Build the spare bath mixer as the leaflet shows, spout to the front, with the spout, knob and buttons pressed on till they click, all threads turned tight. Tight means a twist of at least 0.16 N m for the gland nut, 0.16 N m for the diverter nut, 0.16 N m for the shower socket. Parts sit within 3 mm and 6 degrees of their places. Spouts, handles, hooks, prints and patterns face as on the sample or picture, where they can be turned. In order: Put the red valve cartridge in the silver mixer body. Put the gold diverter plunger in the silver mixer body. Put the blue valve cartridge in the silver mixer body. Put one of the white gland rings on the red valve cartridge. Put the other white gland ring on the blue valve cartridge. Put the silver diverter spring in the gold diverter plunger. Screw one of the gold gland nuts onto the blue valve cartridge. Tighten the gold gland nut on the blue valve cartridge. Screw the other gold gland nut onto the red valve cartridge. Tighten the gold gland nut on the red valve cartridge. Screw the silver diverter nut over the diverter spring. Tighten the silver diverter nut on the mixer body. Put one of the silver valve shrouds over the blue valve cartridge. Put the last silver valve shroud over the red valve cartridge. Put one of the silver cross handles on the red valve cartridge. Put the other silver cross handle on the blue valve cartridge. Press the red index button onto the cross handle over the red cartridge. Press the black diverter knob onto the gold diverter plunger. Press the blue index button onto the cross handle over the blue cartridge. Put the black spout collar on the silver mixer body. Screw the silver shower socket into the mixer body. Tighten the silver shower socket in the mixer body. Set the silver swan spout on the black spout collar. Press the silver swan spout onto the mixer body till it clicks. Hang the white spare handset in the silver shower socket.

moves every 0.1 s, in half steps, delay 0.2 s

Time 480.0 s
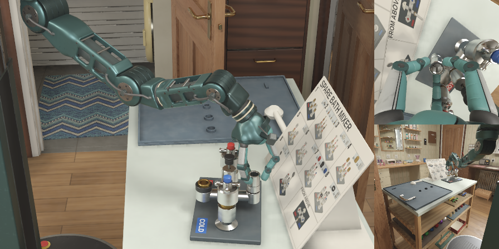C528 R541707574507598480401506491033t500474653i521512652m478512652e466664619

R500498500496448510500
R500498500498472504500
hold
hold
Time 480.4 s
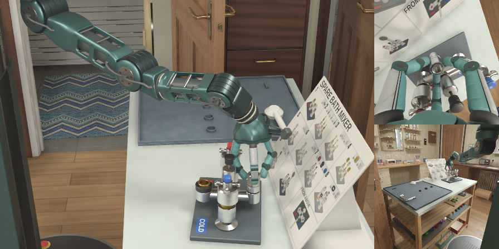C528 R541707574507598480414496449034t500474653i522512652m478513652e468652615

hold
R500500500500502500500t500506500i497498501m504498500
R500500500500504500500
Rt500506500i496498500m504498500
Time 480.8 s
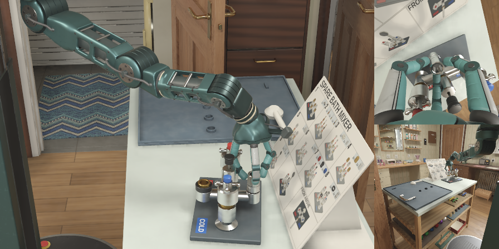C528 R541707574508598481415496448033t500475653i521512652m479512652e468652615

R500500500500508498500t500501499i498499499m501499499
R500502500502534494500t500506497i492495496m508496496
R500502500506560488500t500512495i485492493m514492493
R500500502505576484500t500515493i482490490m518490490
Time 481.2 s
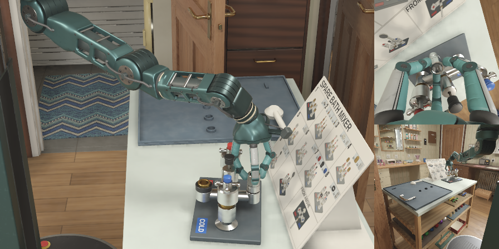C528 R541707574507598480409498458027t500479653i520511652m481511652e468657616

R500500502505582484500i483490491m517490491
R500500502505584484500t500513494i486492493m515491493
R502498502505582484500t500515493i485491492m516491492
R502498500504556488500t500514493i487492493m514492493
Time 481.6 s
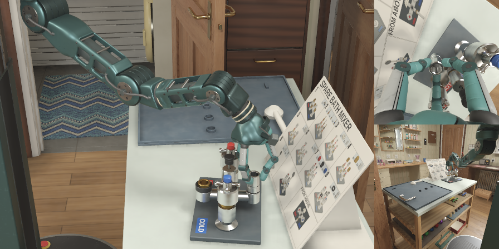C528 R541708574507598481402510516025t500479653i518510651m482510651e466669622

Rt500515493i485491493m516491492
R502498500500504498500
hold
Rt500513494i488492494m513492493
